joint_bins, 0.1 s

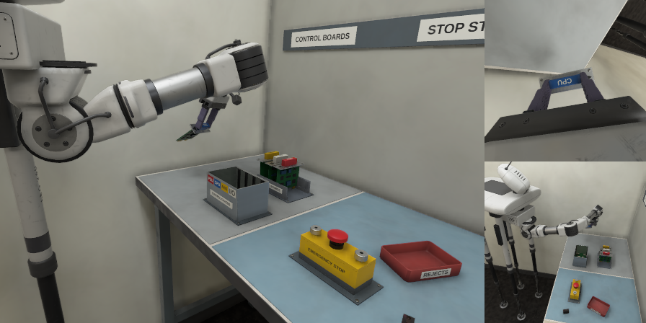R joints -3 107 -92 82 130 -83 125, 566 442 205, -37 16 -92, -64 -76 13, 55. Torso joints 662. Base. Camera 383 -584 399, 29 91 -30, 96 -29 3

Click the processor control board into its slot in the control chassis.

129 134 132 131 119 114 144 105 128 128 128 128
